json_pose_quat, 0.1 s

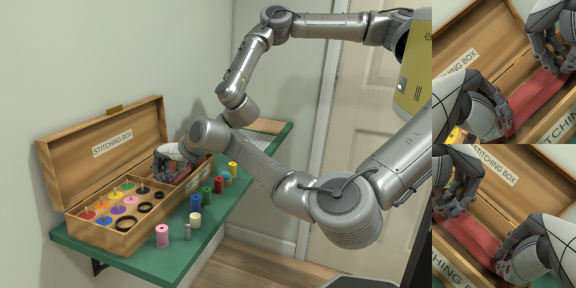R 703 -15 52, 23 -1 -97, 97 -6 23, 0, tips 18 46 132, 25 61 135, 6 64 135, -12 57 131. L 741 113 52, 20 -10 -98, -86 45 -22, 0, tips 18 -48 132, 24 -62 135, 7 -61 134, -11 -58 132. Base. Camera 490 875 498, 14 -91 -39, -99 -17 3
{"right": {"position": [0.703, -0.015, 0.052], "rotation": [0.083, 0.724, 0.680, 0.079], "gripper": 0.000, "thumb": [0.018, 0.046, 0.132], "index": [0.025, 0.061, 0.135], "middle": [0.006, 0.064, 0.135], "ring": [-0.012, 0.057, 0.131]}, "left": {"position": [0.741, 0.113, 0.052], "rotation": [0.057, -0.515, 0.850, -0.096], "gripper": 0.000, "thumb": [0.018, -0.048, 0.132], "index": [0.024, -0.062, 0.135], "middle": [0.007, -0.061, 0.134], "ring": [-0.011, -0.058, 0.132]}, "base": [0.000, 0.000, 0.000]}

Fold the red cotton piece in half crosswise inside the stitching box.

{"right": {"position": [0.699, -0.014, 0.049], "rotation": [0.077, 0.724, 0.681, 0.074], "thumb": [0.018, 0.056, 0.129], "index": [0.024, 0.054, 0.132], "middle": [0.006, 0.059, 0.133]}, "left": {"position": [0.736, 0.114, 0.049], "rotation": [0.051, -0.517, 0.850, -0.090], "thumb": [0.018, -0.057, 0.128], "index": [0.023, -0.054, 0.132], "middle": [0.006, -0.059, 0.133]}}
